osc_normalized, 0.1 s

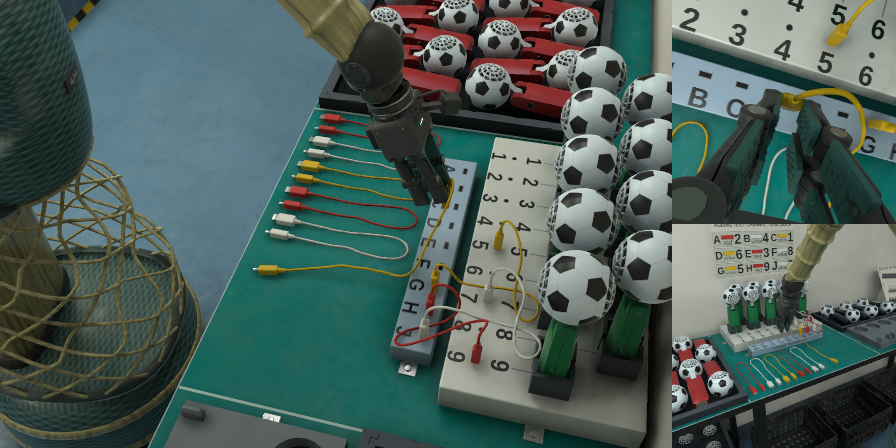R 832 -262 113, 37 -8 -93, -20 -98 0, 17. Camera 798 -1071 889, -9 68 -73, 100 8 -5

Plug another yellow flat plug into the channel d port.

[0.016, 0.005, -0.051, 0.000, 0.000, 0.000, 1.00]
